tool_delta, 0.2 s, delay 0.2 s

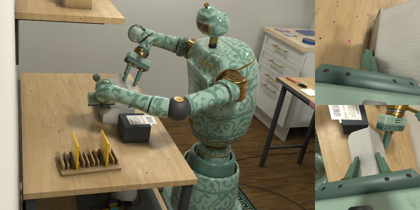R -34 667 1630, -25 78 -58, -86 -45 -24, 44. L -154 763 1546, -17 67 72, 96 -5 27, 0. Base. Camera 828, 6 43 90, 99 -13 0

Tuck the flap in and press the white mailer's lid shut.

R483511529500500500497 L500499500 B500500500
